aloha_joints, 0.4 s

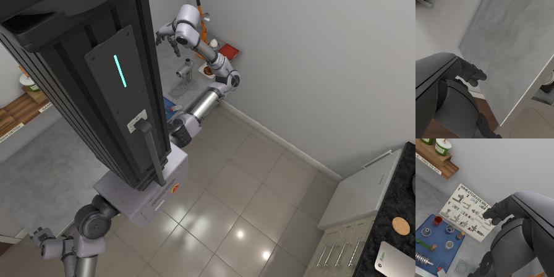R joints 59 95 118 105 -107 30, 314 -486 677, 0 -1 -100, 100 0 0, 96, tips 15 -12 123, 26 105 124, 5 106 125, -16 106 122, -40 102 103. L joints -43 48 117 -5 -35 31, 321 462 95, 11 32 -94, -98 19 -5, 96, tips 15 12 123, 26 -105 124, 5 -106 125, -16 -106 122, -40 -102 103. Torso joints 689. Base. Camera -308 131 1475, 23 -41 -88, -79 -60 7
[-0.754, 0.842, 2.041, -0.085, -0.618, 0.549, 1.00, 0.015, 0.012, 0.123, 0.026, -0.105, 0.124, 0.005, -0.106, 0.125, -0.016, -0.106, 0.122, -0.040, -0.102, 0.103, 1.035, 1.657, 2.068, 1.831, -1.874, 0.518, 1.00, 0.015, -0.012, 0.123, 0.026, 0.105, 0.124, 0.005, 0.106, 0.125, -0.016, 0.106, 0.122, -0.040, 0.102, 0.103, 0.689, 0.000, 0.000, 0.000]

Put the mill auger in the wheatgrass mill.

[-0.805, 0.601, 2.161, -0.022, -0.834, 0.195, 1.00, 0.015, 0.012, 0.123, 0.026, -0.105, 0.124, 0.005, -0.106, 0.125, -0.016, -0.106, 0.122, -0.040, -0.102, 0.103, 1.045, 1.643, 2.068, 1.825, -1.888, 0.521, 1.00, 0.015, -0.012, 0.123, 0.026, 0.105, 0.124, 0.005, 0.106, 0.125, -0.016, 0.106, 0.122, -0.040, 0.102, 0.103, 0.689, 0.000, 0.000, 0.000]
